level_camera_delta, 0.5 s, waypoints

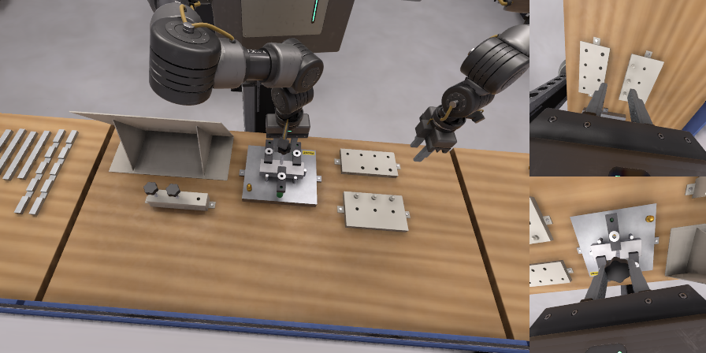R 78 659 460, 0 100 0, -100 0 -3, 36. L 453 630 436, 0 100 0, -7 0 -100, 38. Base. Camera 857, 3 88 48, 100 -3 0

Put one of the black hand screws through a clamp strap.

R558506552500479500465 L500500500 B500500500
